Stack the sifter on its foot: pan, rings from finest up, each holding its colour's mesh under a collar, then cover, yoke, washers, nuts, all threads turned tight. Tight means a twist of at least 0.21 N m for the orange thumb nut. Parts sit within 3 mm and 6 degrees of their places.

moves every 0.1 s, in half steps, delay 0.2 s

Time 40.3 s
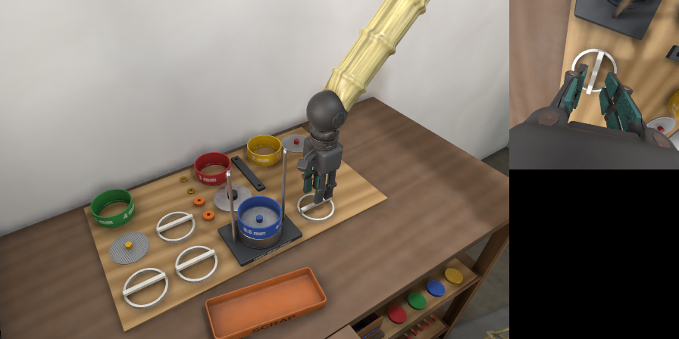C541 R537668423501600501449500586033e611523459

R499528498
R501514497
R502506499
hold
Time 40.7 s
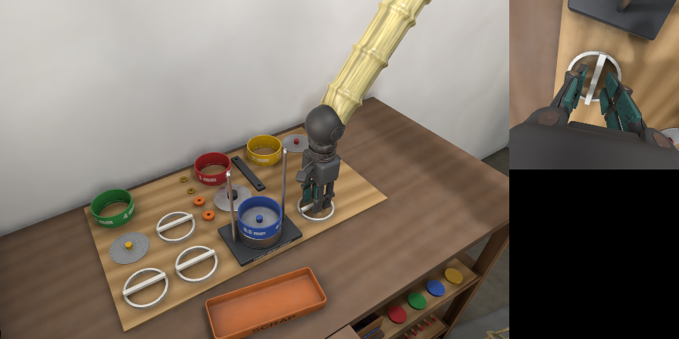C541 R537677423501600500449500586033e606527459

hold
R500498500500500500467
hold
hold
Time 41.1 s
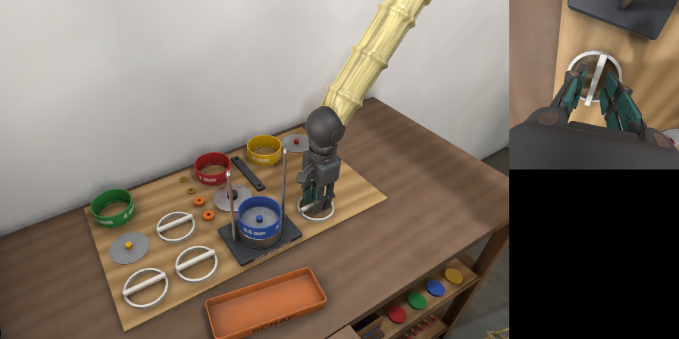C541 R537677423501600500449500586033e605527459

hold
R499494498
R499468498
R500436500e542470501
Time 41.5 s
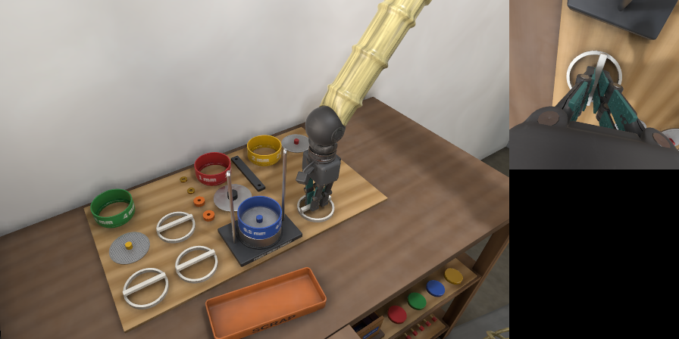C541 R537677423501600500449500586009e605527459

R502410499e558460500
R502398499e565460500
R499394498e568464500
R497392499e564466498
